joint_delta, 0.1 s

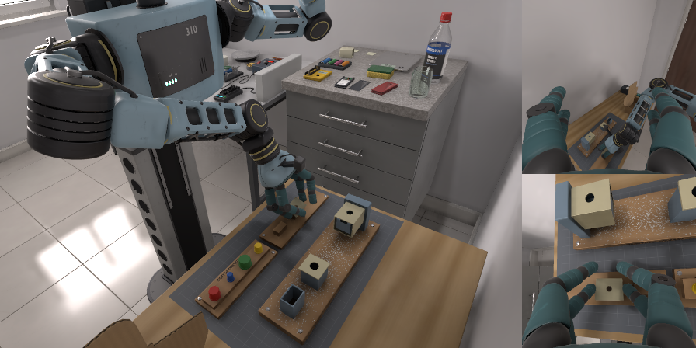R joints 97 28 -117 118 -128 61 20, 462 -31 54, 47 15 -87, -4 -98 -20, 23, tips 18 -22 130, 19 18 129, -19 27 131, -19 -27 131. L joints 52 64 7 143 -81 59 -61, 343 117 515, 60 -79 -9, -80 -61 4, 112, tips 19 66 131, 19 -66 131, -19 -66 131, -19 66 131. Torso joints 711. Base. Camera 748 -482 534, -53 61 -59, 79 61 -7

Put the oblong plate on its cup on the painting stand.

R543569473535471500467510t500497501i500507502m500498500r500502500 L503501497500500500501500
